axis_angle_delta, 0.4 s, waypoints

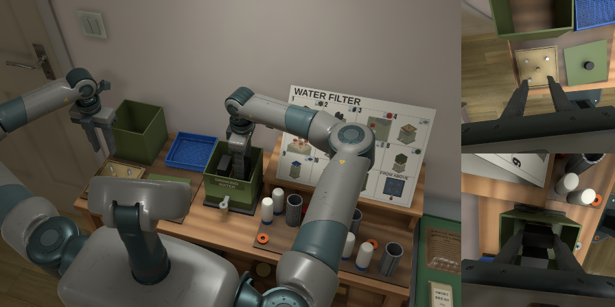R 621 38 133, 0 0 -100, -100 -7 0, 64. L 515 467 178, 0 0 -100, 7 -100 0, 45. Base. Camera -257 -295 1175, 64 27 -72, 35 -94 -4

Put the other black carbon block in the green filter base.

right position: 0.0 0.0 -1.0; gripper: 5.4
left position: 0.0 0.0 0.0
base: 0.0 0.0 0.0
